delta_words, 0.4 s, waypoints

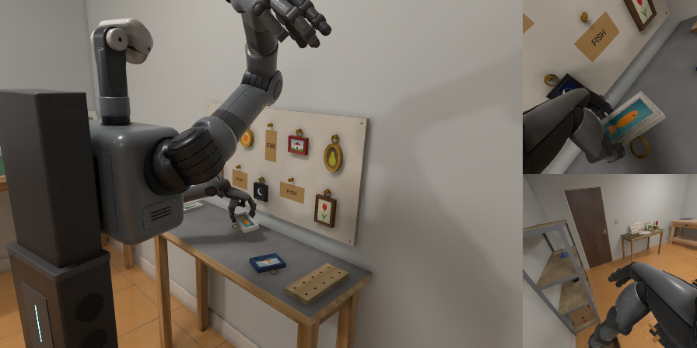R 71 -66 579, 70 71 6, 9 1 -100, 96, tips 17 -10 123, 29 104 124, 6 104 124, -13 40 66. L -60 519 1269, 9 99 12, -89 14 -43, 54, tips 16 -10 123, 27 -81 125, 6 -81 124, -14 -43 56. Base. Camera 596, 1 26 96, 100 -2 0

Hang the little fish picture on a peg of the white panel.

R away 1 tipaway 0t500500500i500500500m500499500r500500500 L right 2 up 14 near 13 tipaway 7 cw 15 tipright 3 close 15t501477497i499512499m500512497r500500500
